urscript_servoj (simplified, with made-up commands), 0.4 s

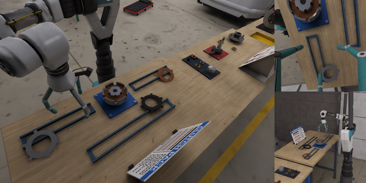R joints 94 67 -76 91 -88 108 -114, 504 -378 130, -8 0 -100, 74 -67 -6, 124, tips 0 -69 200, 59 34 200, -59 34 200. Torso joints 305. Base. Camera 894 -400 621, -49 43 -76, 59 80 8
servoj([1.6363, 1.1648, -1.3308, 1.5820, -1.5432, 1.8803, -1.9839])
rq_move(75)
set_thumb([0.000, -0.069, 0.200])
set_index([0.059, 0.034, 0.200])
set_middle([-0.059, 0.034, 0.200])
set_torso([0.305])
set_base([0.000, 0.000, 0.0000])

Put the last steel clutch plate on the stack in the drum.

servoj([1.6139, 1.2090, -1.3406, 1.3189, -1.6263, 1.8942, -2.1660])
rq_move(74)
